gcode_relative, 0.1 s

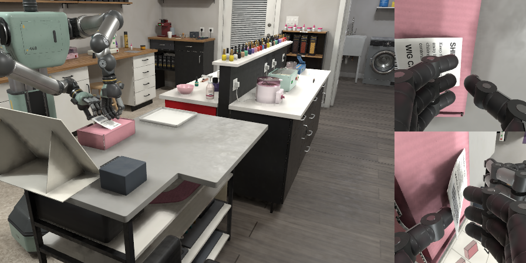R 542 9 112, 89 3 -45, 44 13 89, 10, tips 0 -16 144, 23 12 146, 0 12 146, -23 12 146. L 638 36 126, 7 2 -100, 96 28 8, 8, tips 0 13 145, 23 -11 147, 0 -12 147, -23 -12 147. Base. Camera 1817 -784 588, -60 71 -36, 76 65 1

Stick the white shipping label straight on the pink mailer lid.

T1 G91 G1 X0.0 Y0.0 Z0.0 A0.0 B0.0 C0.0 S13.8
T2 G91 G1 X0.9 Y-2.1 Z-9.5 A0.0 B0.0 C0.0 S7.3
